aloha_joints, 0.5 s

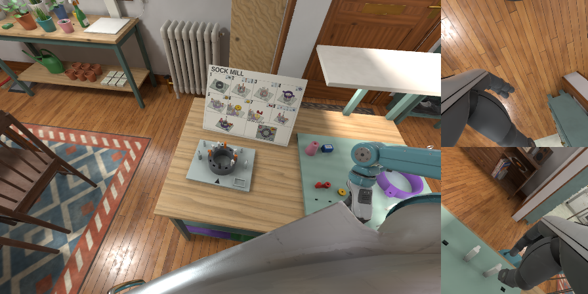R joints -26 74 -15 95 90 -80 -149, 122 -472 880, 0 0 -100, -87 49 0, 16, tips 15 26 125, 15 68 125, 7 44 74. L joints -45 15 -1 66 2 -56 -1, -258 381 718, -95 20 -25, -27 -9 96, 96, tips 15 12 123, 21 -106 124, 4 -106 125. Torso joints 458. Base. Head -21 54. Camera 96 -26 1505, 55 -21 -81, -36 -93 0
[-0.790, 0.254, -0.019, 1.148, 0.034, -0.980, -0.009, 1.00, 0.015, 0.012, 0.123, 0.021, -0.106, 0.124, 0.004, -0.106, 0.125, -0.459, 1.288, -0.255, 1.666, 1.571, -1.393, -2.607, 0.16, 0.015, 0.026, 0.125, 0.015, 0.068, 0.125, 0.007, 0.044, 0.074, 0.458, 0.000, 0.000, 0.000, -0.364, 0.942]

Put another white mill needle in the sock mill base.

[-0.790, 0.254, -0.019, 1.148, 0.034, -0.980, -0.009, 1.00, 0.015, 0.012, 0.123, 0.021, -0.106, 0.124, 0.004, -0.106, 0.125, -0.388, 1.218, -0.302, 1.603, 1.513, -1.417, -2.618, 0.16, 0.015, 0.025, 0.125, 0.015, 0.068, 0.125, 0.007, 0.044, 0.074, 0.458, 0.000, 0.000, 0.000, -0.364, 0.942]
